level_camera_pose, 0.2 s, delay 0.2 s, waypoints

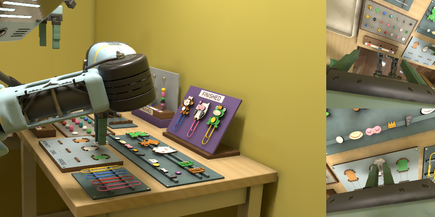R -154 314 1075, 1 100 1, 48 0 -88, 13. L -363 82 1339, 0 100 0, 57 0 -82, 110. Base. Camera 346, 1 20 98, 100 -5 0
R462579519501600501548500412013 L409520585500600500557500418110 B500500500

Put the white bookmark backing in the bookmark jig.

R454580521500600500548500412010 L409521585
